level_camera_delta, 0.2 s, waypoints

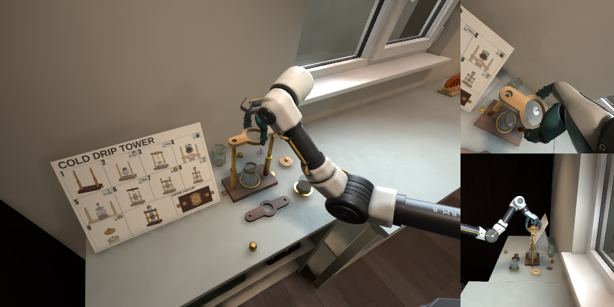R 82 403 511, 2 100 0, -43 1 90, 76, tips 15 5 124, 23 95 127, 7 95 125, -11 43 56, -22 42 51. Base. Camera 662, 1 69 72, 100 -1 0

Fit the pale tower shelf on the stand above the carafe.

R500506500500499502485t502522499i499494501m501484499r500500500l501499501
